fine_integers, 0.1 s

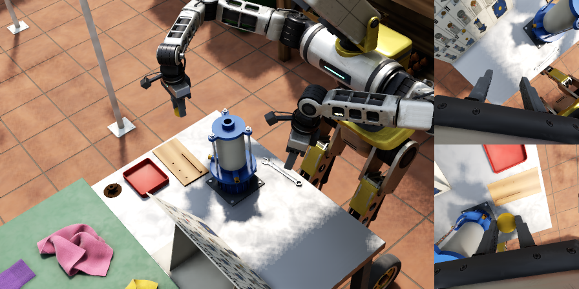R 453 -314 264, 1 0 -100, -14 -99 0, 31. L 388 114 337, 15 -21 -97, -80 -59 0, 50. Base. Camera 1080 853 1438, -38 -59 -71, -78 62 -10
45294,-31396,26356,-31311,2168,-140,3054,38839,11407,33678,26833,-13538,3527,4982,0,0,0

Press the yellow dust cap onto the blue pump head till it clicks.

43600,-28606,30556,-31379,1486,49,2329,38846,11423,33666,26833,-13537,3527,4982,7,-4,0
